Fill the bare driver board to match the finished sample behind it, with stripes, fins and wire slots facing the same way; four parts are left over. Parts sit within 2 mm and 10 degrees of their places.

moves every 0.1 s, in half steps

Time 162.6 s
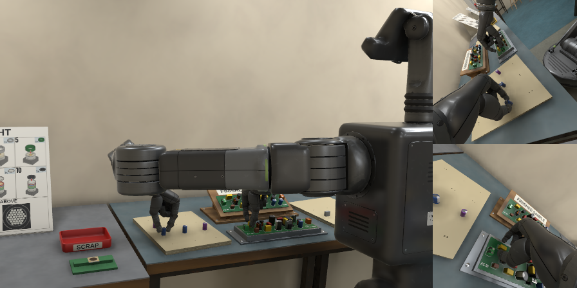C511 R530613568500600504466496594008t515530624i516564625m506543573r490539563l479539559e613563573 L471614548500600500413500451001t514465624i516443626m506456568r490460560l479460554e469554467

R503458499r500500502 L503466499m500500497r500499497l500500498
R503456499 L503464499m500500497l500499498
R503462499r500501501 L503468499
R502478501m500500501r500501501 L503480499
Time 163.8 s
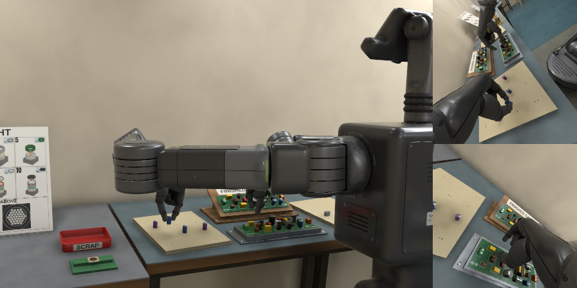C511 R534603570500600504464496593018t515524624i515570625m506543574r490540566l479539559e616559575 L476606550500600500417500444002t516466624i516443626m506455564r490458557l478458551e468552465

R589470529498492499500i500507500e588482541 L605476528501458498500t501490497i502511496e499484479
R604466536498490499500e607482541 L620478533501450498500t501489496e498484487
R610468538498488499500e615486535 L628484533501448498500t501487496i502513495
R606472537498488499500e616484525 L624486532503448499500t501485495i502515494
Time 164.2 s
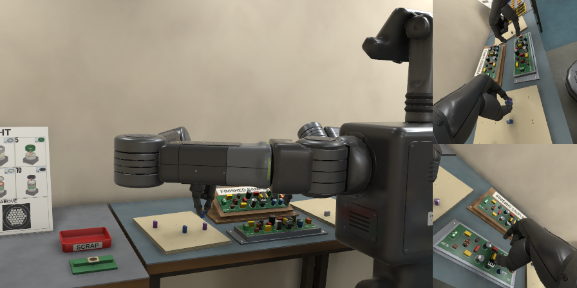C511 R555597576499600503457497590024t515520624i515574625m506543574r490540566l479539559e636555582 L500603556500600500439500420001t516466624i516443626m506455563r490457556l478458551e468549462

R602474535498490499500e616486517 L622490531503448499500t501483494i503517493
R602474535498490499500e618486507 L620490531503448499500t501482494i503518493
R602476535498490499500e620488499 L620494531503450499500e509512576
R606476537498490499500e625488490 L622494533502448501500e518524599
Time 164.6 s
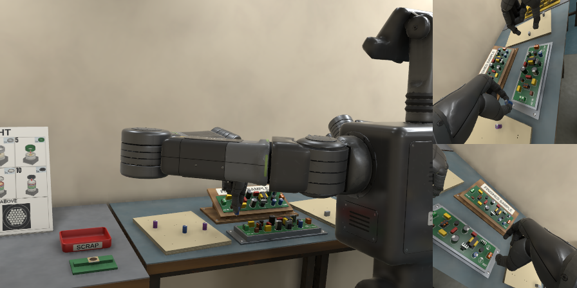C511 R574593583499600502451498587024t515519624i515574625m506543574r490540566l479539559e660553584 L523602562500600501469501405001t515465624i516443626m506455563r490457556l478458551e469547472

R610480538498490499500e629488479 L625496535501446498500e532526622
R613478539498490499500 L629494538503444499500e550518645
R613480539498490499500 L629498536502444501500e573516658
R612480538498490499500 L627502535502444501500e593518659
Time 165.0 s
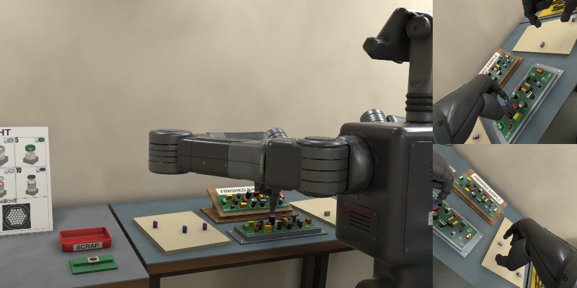C511 R596589591499600501445499584024t515519624i515574625m506543574r490540566l479539559e686550578 L548602569500600502506502400001t515465624i516443626m506455563r490457556l478458551e479552499

R608484537500490500500 L625506535502446501500e614516653
R599488532500490500500 L615510529502450501500e619506631
R584494527500492500500 L596514523502458501500e612500602
R561496520499494497500 L568510518502468501500e586504566
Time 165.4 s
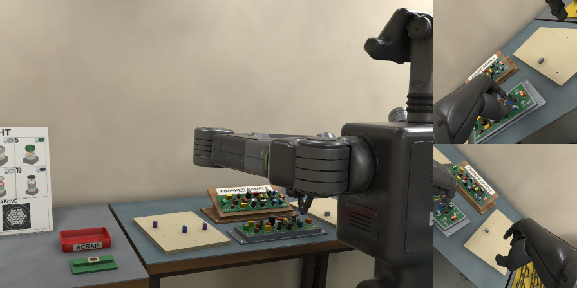C511 R615587597499600500440499580024t515519624i515574625m506543574r490540566l479539559e706549565 L570604575499600503537503407001t515465624i516443626m506455563r490457556l478458551e501553525

R537500510 L539510509500482500500
R516498503 L518504504500490500500
R504498499500500500500
hold
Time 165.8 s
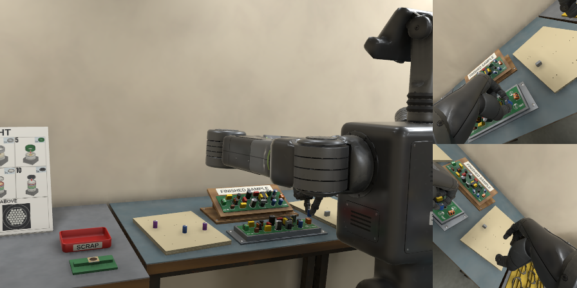C511 R619588598500600500439500579024t515519624i515574625m506543574r490540566l479539559e710548561 L573605576498600502543503410001t515465624i516443626m506455563r490457556l478458551e509555530

hold
L501498498
hold
L499498497
R495498496 L497500497
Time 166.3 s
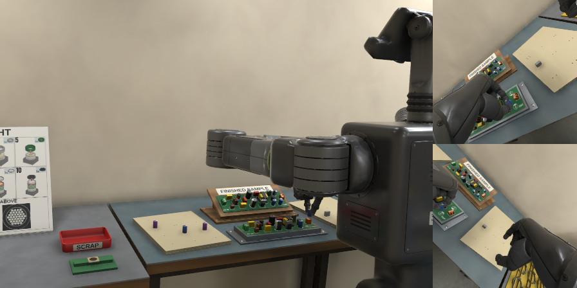C511 R619588598500600500439500579024t515519624i515574625m506543574r490540566l479539559e710548561 L573605576498600503543503410001t515465624i516443626m506455563r490457556l478458551e509555530

hold
L497498497
hold
hold
L499498497
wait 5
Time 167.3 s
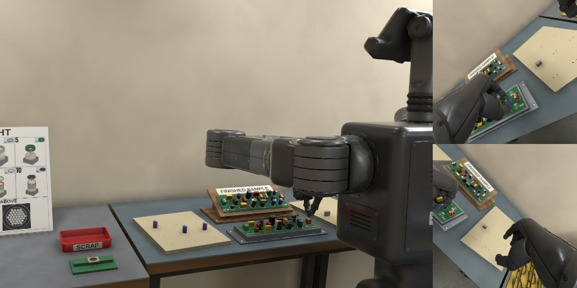C511 R618588598500600500439500579024t515519624i515574625m506543574r490540566l479539559e710548562 L573606576498600502543503410001t515465624i516443626m506455563r490457556l478458551e508555530

L499508497
L501518496
L501526496
L501524498
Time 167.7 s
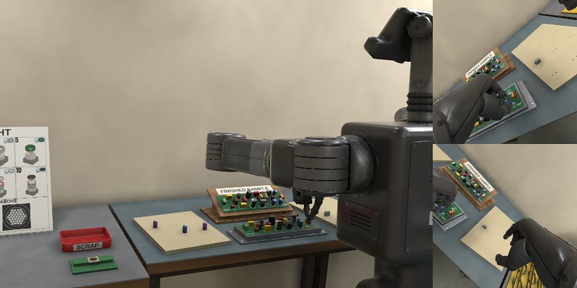C511 R618588598500600500439500579024t515519624i515574625m506543574r490540566l479539559e710548562 L573609576498600502543503410001t515465624i516443626m506455563r490457556l478458551e509557530

L499518497
R499498497 L499510497
L499506497
L498506499
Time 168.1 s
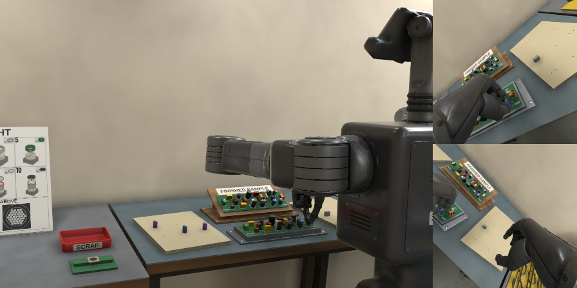C511 R618588598500600500439500579024t515519624i515574625m506543574r490540566l479539559e710548562 L573612576498600503543503410001t515465624i516443626m506455563r490457556l478458551e509559529

L499506497
hold
L497504497
hold
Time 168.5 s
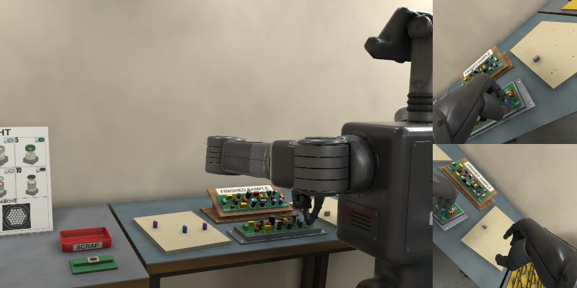C511 R618588598500600500439500579024t515519624i515574625m506543574r490540566l479539559e710548562 L573612576498600503543503410001t515465624i516443626m506455563r490457556l478458551e509559529

hold
hold
L499500496
L499496496
hold
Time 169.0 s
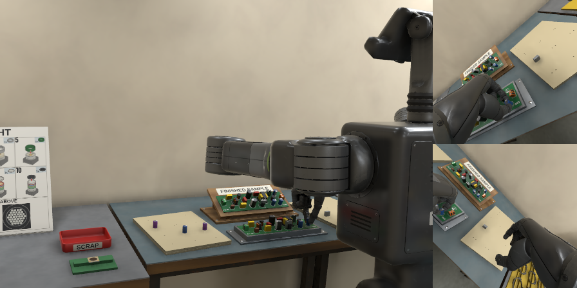C511 R618588598500600500439500579024t515519624i515574625m506543574r490540566l479539559e710548562 L573612576498600503543503410001t515465624i516443626m506455563r490457556l478458551e509559529

L499496497
hold
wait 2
L501496498500502500500
L501498498500504500500
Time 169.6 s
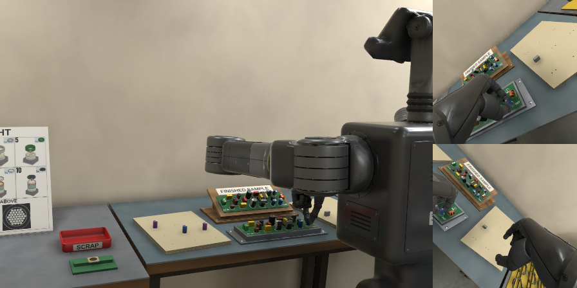C511 R618588598500600500439500579024t515519624i515574625m506543574r490540566l479539559e710548562 L573612576498600502543503410001t515465624i516443626m506455563r490457556l478458551e509559529

L499500497
L497504497
L499504497
L499504497
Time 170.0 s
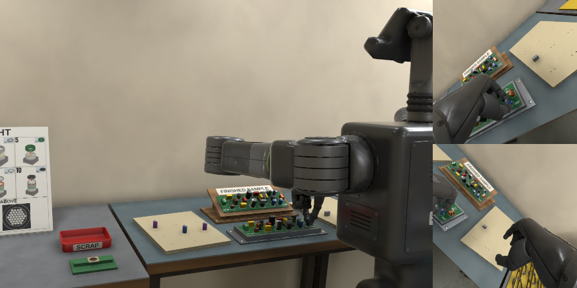C511 R618588598500600500439500579024t515519624i515574625m506543574r490540566l479539559e710548562 L573612576498600502541503409001t515465624i516443626m506455563r490457556l478458551e508559529

hold
hold
hold
L499500497
L501502498
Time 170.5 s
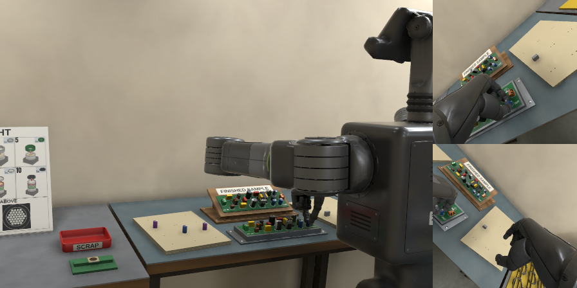C511 R618588598500600500439500579024t515519624i515574625m506543574r490540566l479539559e710548562 L573613575498600502541503409001t515465624i516443626m506455563r490457556l478458551e508559529

hold
hold
L499500497
hold
hold
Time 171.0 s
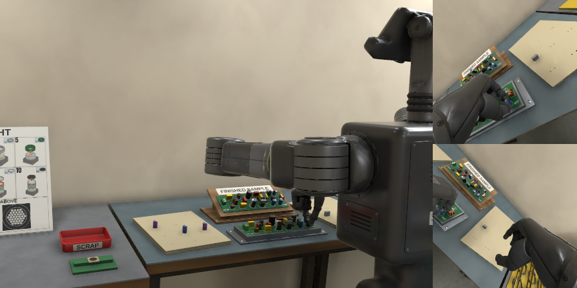C511 R618588598500600500439500579024t515519624i515574625m506543574r490540566l479539559e710548562 L573613576498600502541503409001t515465624i516443626m506455563r490457556l478458551e508560529

Lt501491498i502510497
Lt499500500i500501500
Lt500501500i500499500
Lt500501500i499499500
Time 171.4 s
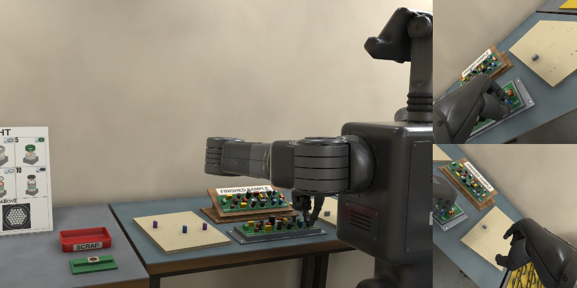C511 R618588598500600500439500579024t515519624i515574625m506543574r490540566l479539559e710548562 L573613576498600502541503409003t515467625i516442626m506455563r490457556l478458551e508560529

Lt500502499i499498499
Lt500502500i499497500
Lt500507500i499492499m500500503r500501502l501502502
Lt500505500i499494499m500500505r500502506l500501503
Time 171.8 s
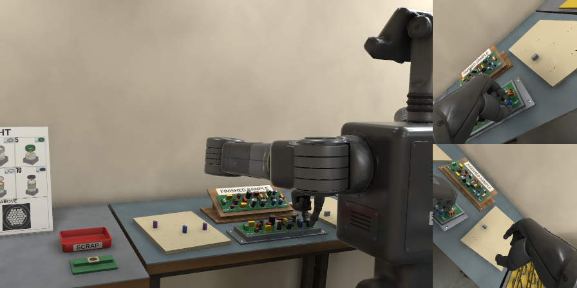C511 R618588598500600500439500579024t515519624i515574625m506543574r490540566l479539559e710548562 L573614575498600502541503409008t515470624i515438626m506455564r490458557l478459551e508560529

Lt501502500m500503506r500501505l500502506
Lt500499500i500499500m500501506r500501503l500501504
L499494497m500499504r500500502
L499488497m500499504r500500502l500500502
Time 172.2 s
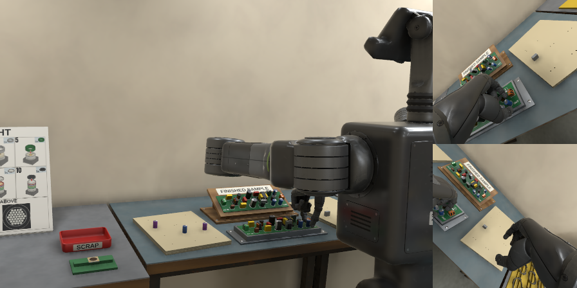C511 R618588598500600500439500579024t515519624i515574625m506543574r490540566l479539559e710548562 L573613575498600502541503409011t515472624i515434625m506457571r490459562l478460557e508560529

L499478497i500501500r500500502e501482504
L499464497r500500502
L501458498m500500501r500500502l501500501
L499458497l501500501
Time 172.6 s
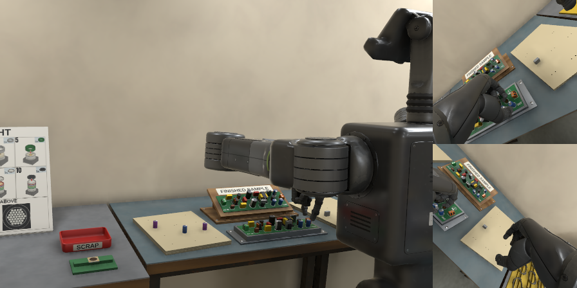C511 R618588598500600500439500579024t515519624i515574625m506543574r490540566l479539559e710549562 L573608575498600502541503409011t515472624i515435625m507457573r490459565l478460558e508556529

L499470497r500501501
hold
hold
hold
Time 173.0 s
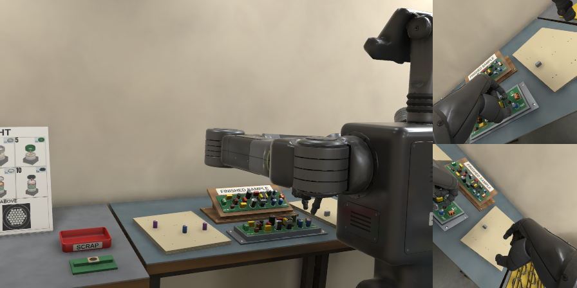C511 R618588598500600500439500579024t515519624i515574625m506543574r490540566l479539559e710549562 L573604575498600502541503409011t515472624i515435625m507457574r490460566l479460559e508554530

L481492494500490500500t500501500
L459484489500478500500
L425480480500460500500e468474481
L399480473498446499500e458444474
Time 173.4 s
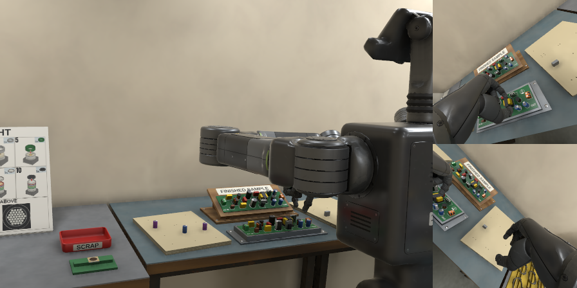C511 R618588598500600500439500579024t515519624i515574625m506543574r490540566l479539559e710549562 L563602573498600502558503418012t515472624i515435625m507457574r490460566l479460559e505553528

L379484471500436500500e454418466
L375488470500434500500e455406458
L371492469498432499500e462414456
L371494469499430497500e463430452
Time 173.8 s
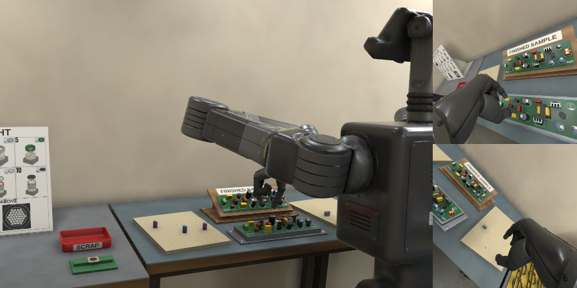C511 R618588598500600500439500579024t515519624i515574625m506543574r490540566l479539559e710548562 L539600568498600501588502452012t515472624i515435625m507457574r490460566l479460559e495536520

L370498468498430499500e458460448
L371498469500432500500e458486448
L370502466500432500500e464486450
L372506467500432500500e466488451
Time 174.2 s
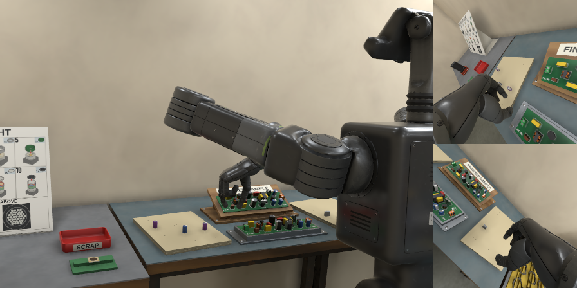C511 R618588598500600500439500579024t515519624i515574625m506543574r490540566l479539559e710548561 L513600562499600500600501497012t515472624i515435625m507457574r490460566l479460559e487531509

L373508469500432500500e469496454
L380512469498436499500
L394516472500444500500
L413518476500454500500
